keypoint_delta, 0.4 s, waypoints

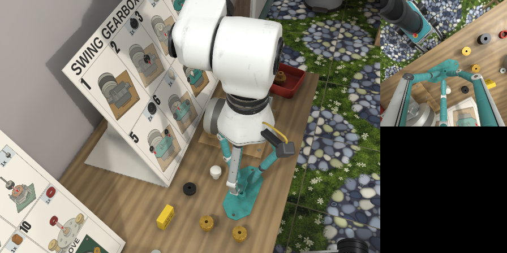R 56 598 397, 0 100 1, -99 0 -10, 16, tips 0 -14 199, 13 7 199, -13 7 199. Camera 648, -5 75 66, 100 6 0

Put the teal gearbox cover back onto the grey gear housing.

R499505495495500497504499498t500501500i500500500m500500500
